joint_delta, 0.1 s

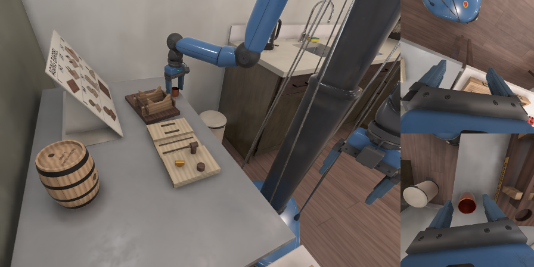R joints 66 3 90 0 -94 14, 236 -558 33, 0 1 -100, 98 18 0, 70. L joints 2 -27 139 0 -105 0, 284 222 158, 12 0 -99, -3 100 0, 94. Torso joints 830. Base. Camera 763 213 515, -54 -56 -63, -77 63 9

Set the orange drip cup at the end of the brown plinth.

R500500501500499500463 B500500500
